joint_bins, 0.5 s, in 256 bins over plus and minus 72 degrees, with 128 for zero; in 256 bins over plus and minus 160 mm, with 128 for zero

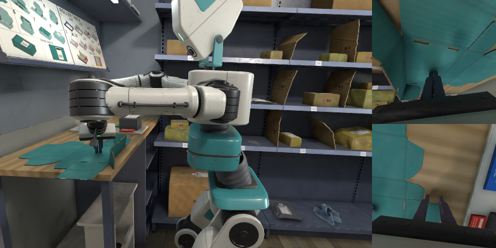R joints 101 26 -116 55 -70 80 22, 608 -258 27, 0 -1 -100, 4 -100 1, 30. L joints 92 27 -105 96 84 -35 9, 533 -54 20, 29 -59 -75, 90 44 1, 3. Torso joints 310. Base. Camera 119 782 339, 3 -98 -21, -100 -4 4

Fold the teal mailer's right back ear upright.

125 126 128 125 128 126 128 60 128 128 128 128 128 128 128 14 128 128 128 128
